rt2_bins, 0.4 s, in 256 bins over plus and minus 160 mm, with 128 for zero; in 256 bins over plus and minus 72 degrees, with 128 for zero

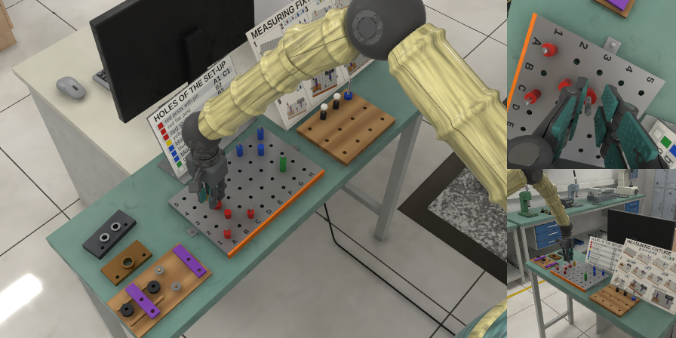R 826 -51 90, 0 0 -100, 97 26 0, 20. Camera 136 357 1212, 48 -38 -79, -64 -77 -3

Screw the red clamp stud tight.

0 122 123 128 128 128 214 209
